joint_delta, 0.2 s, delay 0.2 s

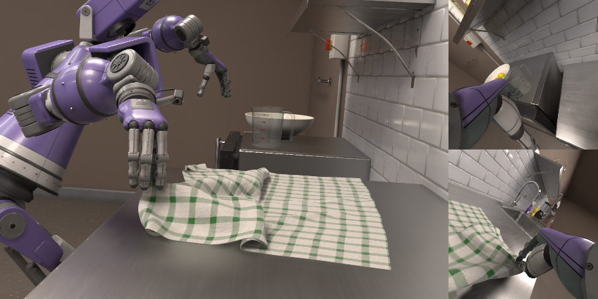R joints -41 20 103 94 37 -68 43, -184 -744 975, -13 -27 -95, -38 -87 30, 0, tips 15 46 122, 24 55 126, 2 53 125, -13 48 122. L joints 141 8 -82 101 73 -99 91, 475 -96 1074, 0 0 -100, -100 0 0, 96, tips 15 12 123, 21 -106 124, 4 -106 125, -13 -107 122. Torso joints 358. Camera -613 -1390 1144, 66 74 -15, 75 -66 6

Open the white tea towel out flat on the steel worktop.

R521424496570460500525500t504525487i495480491m502489494r500500500
